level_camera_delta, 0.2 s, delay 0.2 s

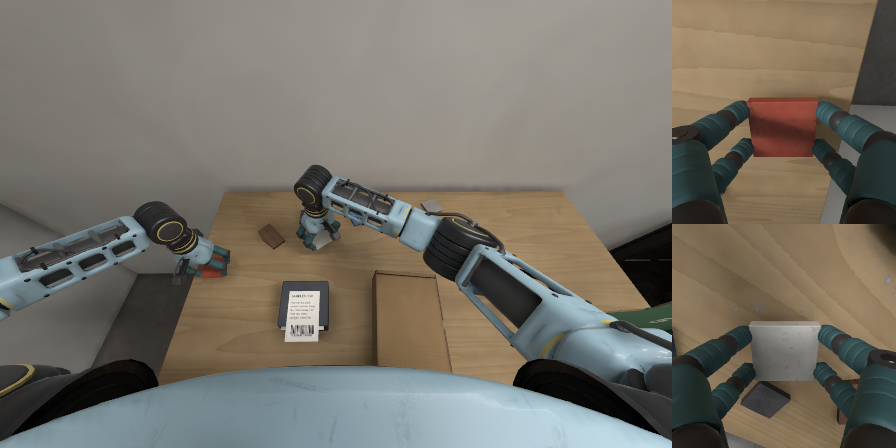R -47 579 341, 0 100 0, -80 0 -60, 50, tips 19 -32 130, 19 34 131, -19 33 131, -19 -33 131. L -344 588 248, 0 100 0, -100 0 -4, 50, tips 19 32 131, 19 -34 131, -19 -34 131, -19 32 131. Base. Head 0 56. Camera 1494, 0 83 56, 100 0 0

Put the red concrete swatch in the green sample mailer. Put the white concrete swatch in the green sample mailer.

R570440454499511499485t500517496i500472492m500473493r500526493 L500431499500500500484t500484496i500526493m500526493r500475493 B500500500 E500499
